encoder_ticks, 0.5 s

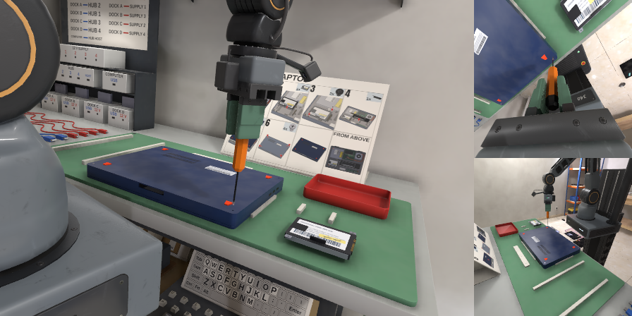R joints 7 2 131 0 46 -166, 378 -37 172, 1 0 -100, -36 -93 -1, 18. Torso joints 540. Base. Camera -5 -317 257, 77 57 -27, 62 -78 12
2126,2075,3538,2052,2574,161,18,540,0,0,2048

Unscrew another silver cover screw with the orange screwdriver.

2020,2201,3373,2050,2616,833,8,540,0,0,2048
